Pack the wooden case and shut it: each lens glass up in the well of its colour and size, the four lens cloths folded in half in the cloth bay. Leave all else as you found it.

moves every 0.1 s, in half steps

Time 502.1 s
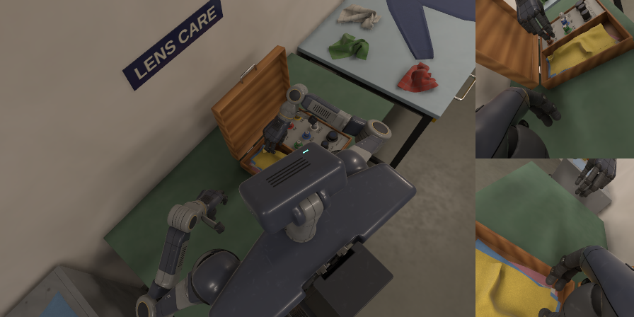C561 R507775405495600496427494432030t515524624i524570626m507570625r490540566l478539559e589742390 L450767339501600500455501411052t515487625i524420625m506420625r490460566l479461559e406757258

R506478482497514503500
R504484486498510501500
hold
hold
hold
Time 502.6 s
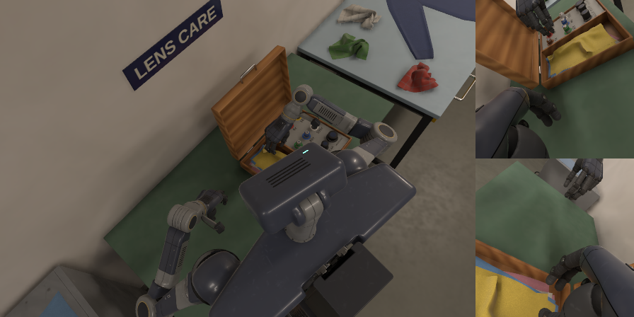C561 R507771402493600495422491438030t515524624i524570626m507570625r490540566l478539559e592742387 L450767339501600500455501411052t515487625i524420625m506420625r490460566l479461559e406757258

B498498500
B493494501
B484487502
B476479502
B469473503
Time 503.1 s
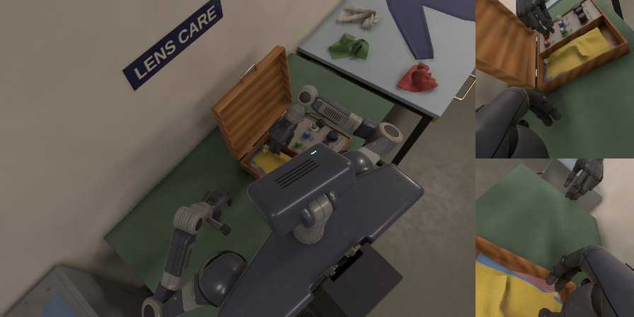C561 R514771400494600494422492438030t515524624i524570626m507570625r490540566l478539559e600742386 L457767337501600500455501411052t515487625i524420625m506420625r490460566l479461559e414757256

B463468503
B457463504
B453460505
B451458505
B450457504
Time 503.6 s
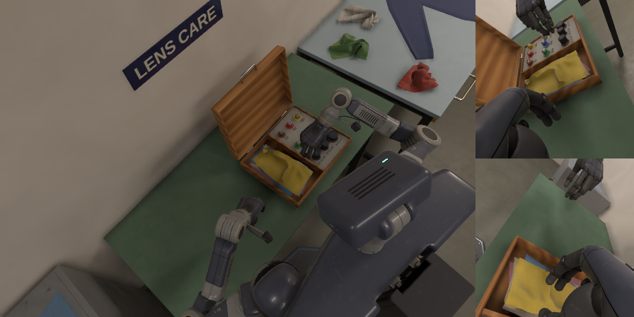C561 R543771394494600494423492436030t515524624i524570626m507570625r490540566l478539559e629742381 L488767330501600500457501410052t515487625i524420625m506420625r490460566l479461559e446757249

B451457505
B452458505
B455461504
B459465504
B465470504
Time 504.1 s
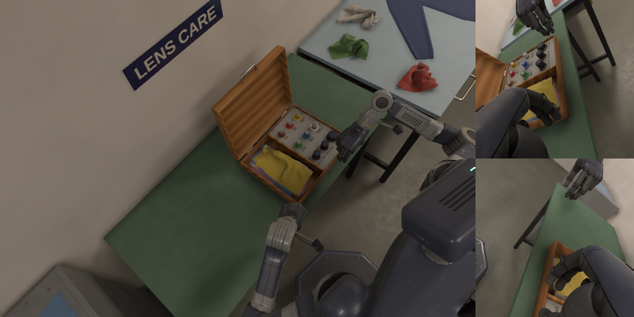C561 R575771389493600494424491435030t515524624i524570626m507570625r490540566l478539559e660742377 L521767323500600500458500409052t515487625i524420625m506420625r490460566l479461559e479757241

R497498497500500500500 B471475503
B479482502
B487489501
hold
hold
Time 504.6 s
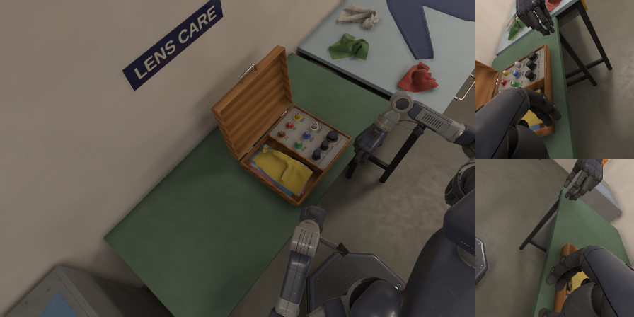C561 R588771386493600494425491435030t515524624i524570626m507570625r490540566l478539559e673742375 L534767320500600500459500409052t515487625i524420625m506420625r490460566l479461559e493757238

hold
hold
hold
R505498496
hold
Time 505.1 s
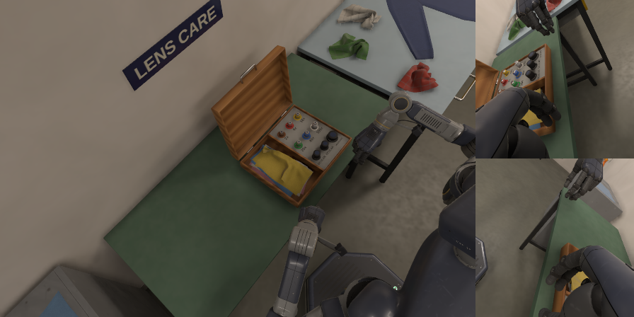C561 R587771386494600494425491435030t515524624i524570626m507570625r490540566l478539559e673742375 L533767320501600500459501409052t515487625i524420625m506420625r490460566l479461559e492757238

hold
hold
R496494501500504500500t500501500i500497500m500499500
R493490504500508503500t500506499i499495499m500497499r500500498l501500499
R487484509498512504500t500503500i500496499m500496500r499500500l501500500
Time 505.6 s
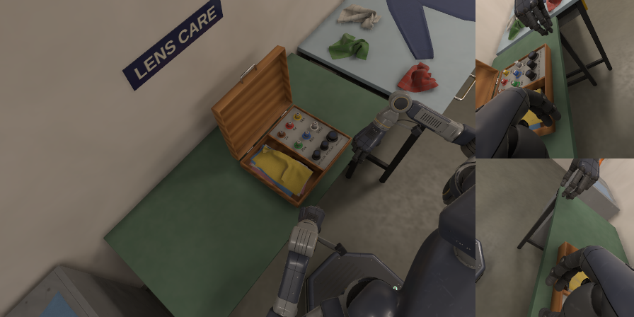C561 R586770387493600494423491437027t515526624i524567626m507569625r490540566l479539559e672742375 L533767320501600500459501409052t515487625i524420625m506420625r490460566l479461559e492757238

R478478514497516505500t500502500i500497500m500498500
R470472521497522508500t500505499i500496499m500497499r500500498l500501499
R464466523498528510500t499500500i499500500m500499500r501500500l500500501
R460462527496532511500t500504499i500498499m500497499r500500499l500500499e494494508
R458460528496534511500t500499500i500501500m500501500r500500501l500500501
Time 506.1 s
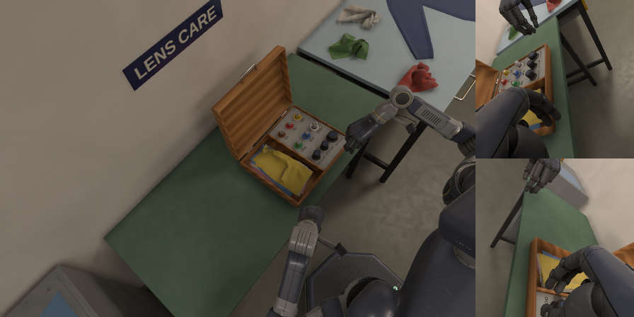C561 R577762393484598493412483456019t515530624i523563625m507565625r490540565l479539559e670742377 L533767321501600500459501409052t515487625i524420625m506420625r490460566l479461559e492757238

R458458528496534511500t500504500i500498500m500499500r500500499l500500499
R457458527496534511500t500504500m500499500r500500497l501500497
R455458528498534513500i500498500l501500497
R454456527498532513500t500496501i500503501m500501501r500500502l500500502e489486515
R451454526499530511500m500501501r500500502l500500502e487478519
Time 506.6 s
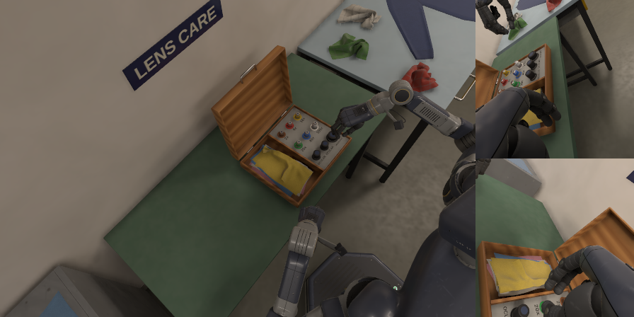C561 R564751402472596497405472487014t515533624i523562625m507564625r490540563l479539557e667739381 L533767321501600500459501409052t515487625i524420625m506420625r490460566l479461559e492757238

R450452525501530513500r500500502e481478521
R447450525502530514500r500500501l500500501e477476522
R443448523503528513500
R442446524505526512500
R442444524505526512500
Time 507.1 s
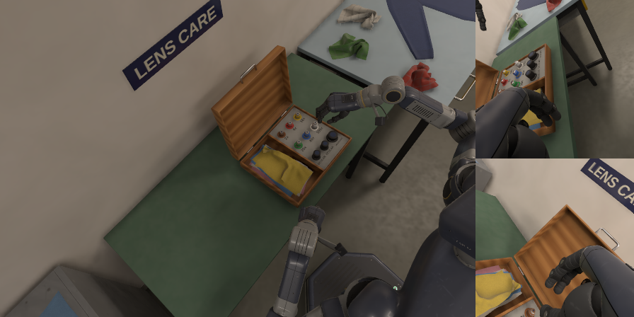C561 R550739409463593506408462509021t515529625i523565626m507565626r490540566l479539559e661731387 L533767320501600500459501409052t515487625i524420625m506420625r490460566l479461559e492757238

R440444523503526513500
R440444523503526513500e457458527
R442446524505526512500
R440446523505526512500
R440444523503526513500
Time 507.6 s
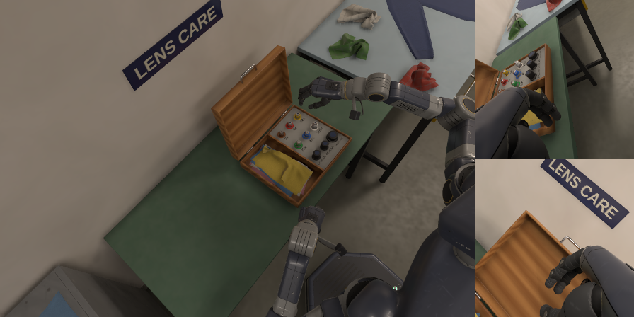C561 R532722418456587520418451531021t515529625i523565626m507565626r490540566l479539560e648721395 L533767320501600500459501409052t515487625i524420625m506420625r490460566l479461559e492757239

R440444523503526513500
R440450526505526512500
R440454528505524509500e428466509
R439460534504520507500e429470503
R439466540504516507500e428478499
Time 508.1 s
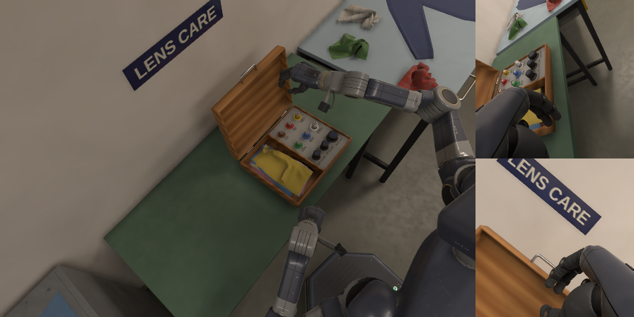C561 R516710425453583532431444545021t515529625i523565626m507565626r490540566l479539560e629712398 L533767320501600500459501409052t515487625i524420625m506420625r490460566l479461559e492757239

R439472542504514507500e428484496
R443480544504512505500e430484492
R447488543503508503500e436484490
R453492541501506502500e441488487
R459492535501504502500e449488486
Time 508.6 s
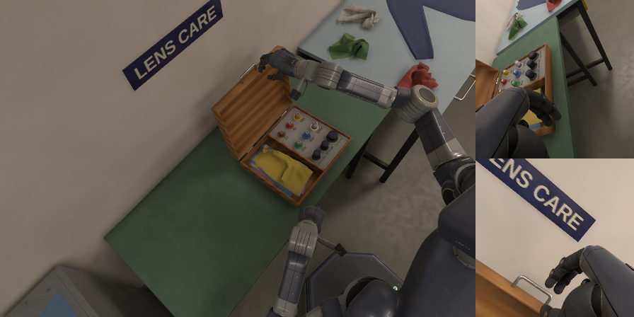C561 R499704439454580538439440551021t515529625i523565626m507565626r490540566l479539560e612707396 L533767320501600500459501409052t515487625i524420625m506420625r490460566l479461559e493757238

R467492529503504503500
R474494525
R480496520501502502500
R486498512
R492498507501502502500
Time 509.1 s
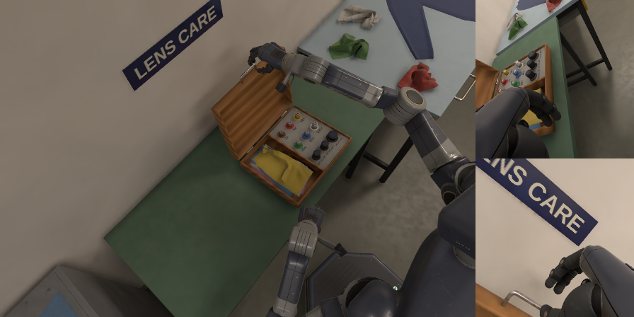C561 R491702445454579540440439552021t515529625i523565626m507565626r490540566l479539560e602705393 L533767320501600500459501409052t515487625i524420625m506420625r490460566l479461559e492757238

R497498503
hold
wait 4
R504498499
hold
R504498499
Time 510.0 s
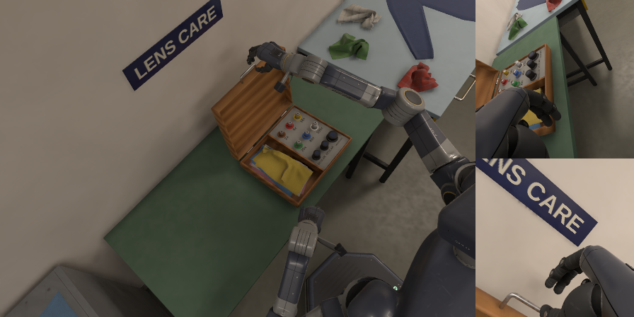C561 R491702446454579541441438552021t515529625i523565626m507565626r490540566l479539560e602705392 L533767320501600500459501409052t515487625i524420625m506420625r490460566l479461559e493757238

hold
hold
R500502500
R498504501
R495510504
R494514505
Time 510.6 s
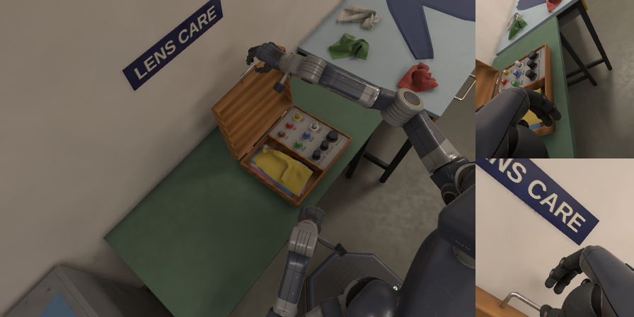C561 R490704447454579541441438552021t515529625i523565626m507565626r490540566l479539560e601706392 L533767320501600500459501409052t515487625i524420625m506420625r490460566l479461559e492757238

R491518508
R491518508
R489518509
R491520511
R491520508
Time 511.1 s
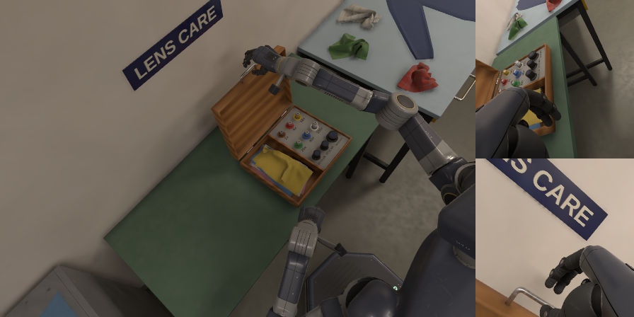C561 R486709450454579541441438552021t515529625i523565626m507565626r490540566l479539560e597708391 L533767320501600500459501409052t515487625i524420625m506420625r490460566l479461559e492757238

R494518508
R492514507
R492512507
R494512505
R495510504
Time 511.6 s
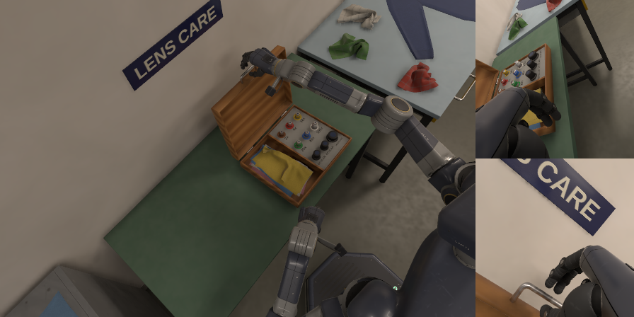C561 R484714452454579541441438552021t515529625i523565626m507565626r490540566l479539560e594709389 L533767320501600500459501409052t515487625i524420625m506420625r490460566l479461559e492757238

R498508501
R500506503
hold
R502502499
hold
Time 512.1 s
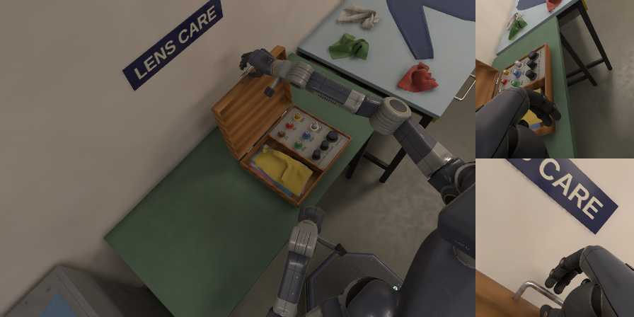C561 R483715453454579541441438552021t515529625i523565626m507565626r490540566l479539560e593710388 L533767320501600500459501409052t515487625i524420625m506420625r490460566l479461559e493757238

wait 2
Rt500506500i500494500m500494500
R502500499
Ri500493500m500494500
R502502499t500502499i500497499m500498499
R502502496499500498500t500507498i500495498m500496498r500500499l500500499
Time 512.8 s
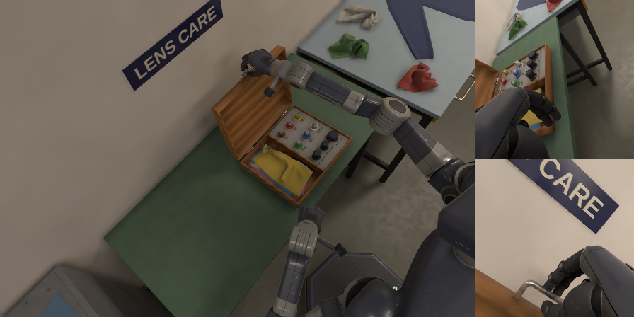C561 R483716453454579541441438552008t515535624i523558626m507558625r490540566l479539560e592710388 L533767320501600500459501409052t515487625i524420625m506420625r490460566l479461559e493757238

R502502496t500502499i500498499m500498499r499500500l501500500
Rt500507498i500496499m500496499r500500499l501500499
R502500499t501510496i499494498m499495498r500500497l501500497
Rt501513496i499493498m499494498
Rt501510496r500500497
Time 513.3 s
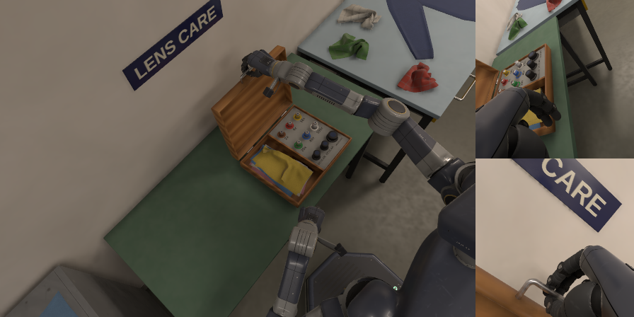C561 R482717453455579540440439553000t515542622i523552624m506552623r490540563l479539557e591710387 L533767320501600500459501409052t515487625i524420625m506420625r490460566l479461559e493757238

Rt501507498i499498500m500499500r500500497l500500498
Rt501505499l500500498
Rt501503500i500499500m500501501r500500497l500501498
Rt500502500i500499500r500501497l501501498
Rt500501500i501500500m500502501r500501498l500501498
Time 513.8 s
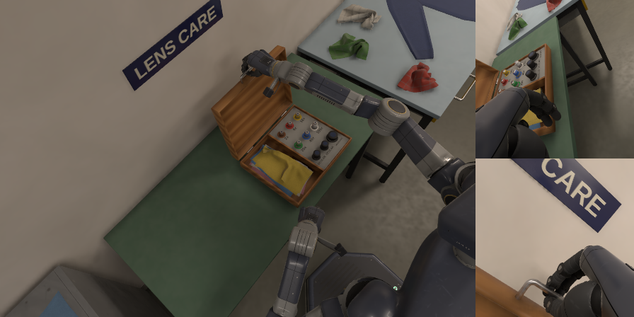C561 R482717453454579540441439553000t515541623i523552624m506552624r490540559l479540554e591710388 L533767320501600500459501409052t515487625i524420625m506420625r490460566l479461559e492757238

Rt500499500r500502500l500501499
Ri500501500l500500501
Rt500499500r500500502l500500502
Ri500501501m501501501r500499503l500499503
R507498496t500498501i500504501m501503501r500499505l500499505
R509498495t500498501
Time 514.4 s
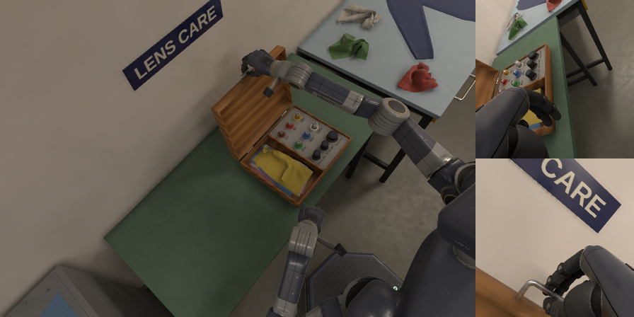C561 R482716453454579540441439553000t515539624i523553625m506554625r491541561l478540555e592710388 L533767320501600500459501409052t515487625i524420625m506420625r490460566l479461559e492757238

R511498491501502502500i500503500r500500504l501499503
R512498490
R516496488l500500501
R518494484e520500511
R523494480i500498500m499499500e527496513
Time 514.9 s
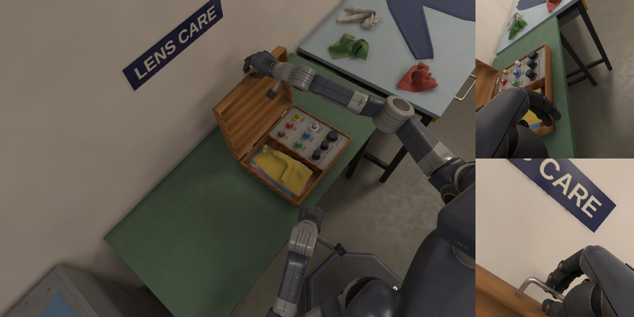C561 R485716451454579541442438553006t515537625i524558626m507557626r491541566l479539560e597711390 L532767320501600500459501409052t515487625i524420625m506420625r490460566l479461559e492757238

R524492479e529500515
R527494476m499499499
R529496475i500498499
R530494474500502500500m500499499
R532494472i500498499
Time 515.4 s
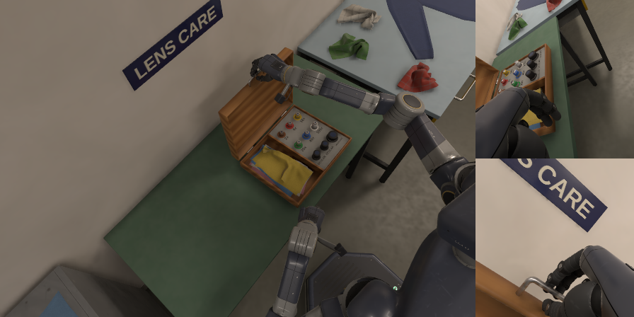C561 R492714445454579542442438553005t515537625i524557626m506557625r491541566l479539560e605712394 L533767320501600500459501409052t515487625i524420625m506420625r490460566l479461559e492757238

R533496471
R533498471
R533498471500500500500i499498499m501499500
R532500472
R532502472e528508505
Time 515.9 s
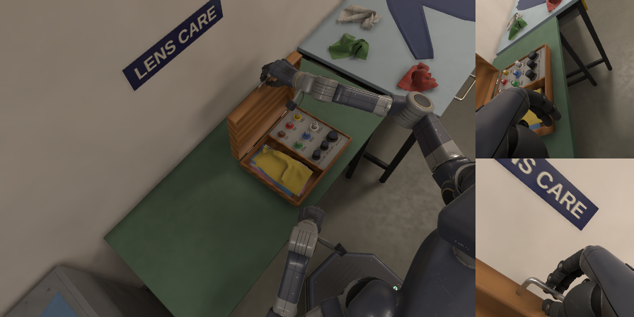C561 R500714437454578542442438553004t515537625i524556625m507556625r491541566l479539560e614715396 L533767320501600500459501409052t515487625i524420625m506420625r490460566l479461559e492757238

R532502472500502500500e528502505
R532502472i500499500m499500500
R532504472
R530504471
R532506472500500500500
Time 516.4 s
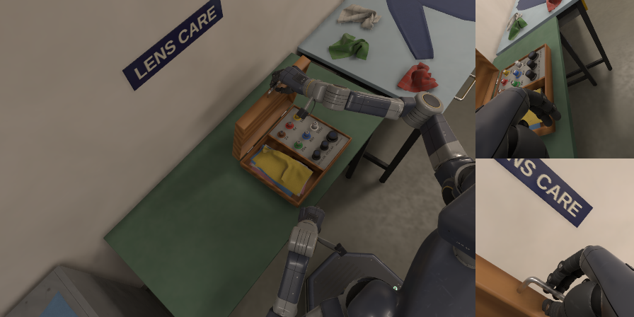C561 R509715430455578543443438554004t515537625i524556625m506556625r491541566l479539560e622718397 L533767320501600500459501409052t515487625i524420625m506420625r490460566l479461559e492757238

R530506474
R530508474e524510500
R530508471500502500500e524508500
R530510471e524508500
R530512474i500500501
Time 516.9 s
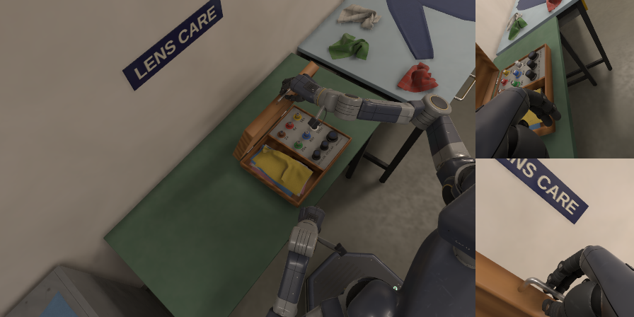C561 R517718423455578543444437554004t515537625i524556625m506556625r491541566l479539560e629721397 L533767320501600500459501409052t515487625i524420625m506420625r490460566l479461559e492757238

R529512475i500500501
R527512474
R529514472500500500500i500500499
R530514474
R529516475500502500500
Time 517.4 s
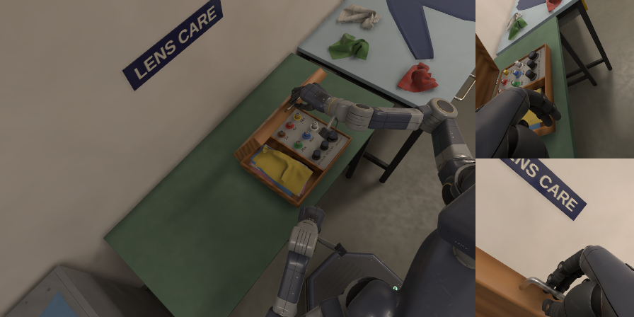C561 R524722416455578543444437554005t515537625i524556625m506556625r491541566l479539560e635726396 L533767320501600500459501409052t515487625i524420625m506420625r490460566l479461559e492757239

R526516475e520512496
R527518476e522510494
R527518476
R524516479
R520514480
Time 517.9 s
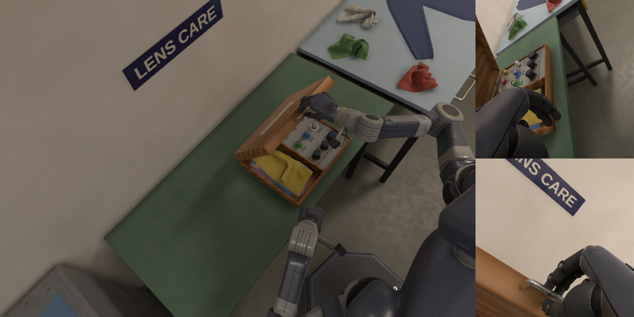C561 R531726411455578544445437554005t515537625i524557625m506556625r491541566l479539560e641730394 L533767320501600500459501409052t515487625i524420625m506420625r490460566l479461559e492757238

R515512484500502500500
R511508488
R509506492
hold
hold
